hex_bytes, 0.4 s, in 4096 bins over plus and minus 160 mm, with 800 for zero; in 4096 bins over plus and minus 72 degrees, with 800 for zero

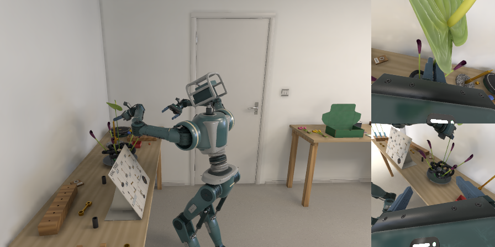R -150 507 2038, -67 34 -66, -74 -37 56, 110. L -531 483 1794, -92 39 2, 0 -5 100, 4. Base. Camera 837, 0 28 96, 100 0 0

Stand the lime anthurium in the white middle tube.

8008008008008008000006D97EF883800800800F14800800800
